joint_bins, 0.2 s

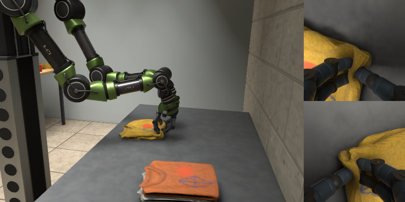R joints -18 24 76 -7 -76 -158, 595 -46 832, -26 5 -96, -96 5 27, 4, tips 0 -10 143, 12 11 146, -12 11 146. L joints -15 23 78 -6 -76 -161, 598 77 832, -26 -5 -96, 96 5 -26, 2, tips 0 9 143, 12 -10 145, -12 -10 146. Torso joints 633. Base. Camera 677 -1136 1268, -11 96 -26, 99 12 1

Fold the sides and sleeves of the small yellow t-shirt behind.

128 128 126 128 130 128 0 128 127 128 128 128 128 128 128 128 128 129 126 128 130 128 0 128 128 128 128 128 128 128 128 128 128 128 128 128
